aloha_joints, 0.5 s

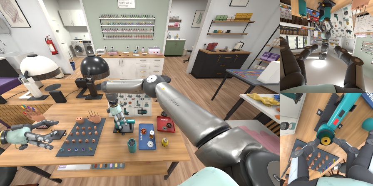R joints 94 4 -114 56 -73 16 -51, 642 -60 139, -1 -1 -100, -97 -24 1, 33, tips 0 -27 145, 23 102 130, 0 24 147, -23 100 132. L joints 80 70 -92 87 -30 55 -38, 584 267 295, 17 -93 -34, 98 17 0, 44, tips 0 31 145, 23 -101 131, 0 -30 147, -23 -101 131. Torso joints 777. Base. Head -24 36. Camera 136 -33 739, 74 -32 -59, -40 -92 0
[1.399, 1.228, -1.604, 1.526, -0.532, 0.960, -0.665, 0.35, 0.000, 0.031, 0.145, 0.023, -0.101, 0.131, 0.000, -0.030, 0.147, -0.023, -0.101, 0.131, 1.638, 0.067, -1.985, 0.970, -1.268, 0.282, -0.882, 0.26, 0.000, -0.027, 0.145, 0.023, 0.102, 0.130, 0.000, 0.024, 0.147, -0.023, 0.100, 0.132, 0.777, 0.000, 0.000, 0.000, -0.413, 0.633]

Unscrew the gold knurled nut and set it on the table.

[1.420, 1.234, -1.605, 1.536, -0.542, 0.960, -0.652, 0.35, 0.000, 0.031, 0.145, 0.023, -0.103, 0.128, 0.000, -0.030, 0.147, -0.023, -0.103, 0.129, 1.661, 0.069, -1.993, 0.984, -1.272, 0.302, 0.220, 0.27, 0.000, -0.027, 0.145, 0.023, 0.102, 0.129, 0.000, 0.024, 0.147, -0.023, 0.103, 0.129, 0.766, 0.000, 0.000, 0.000, -0.410, 0.633]
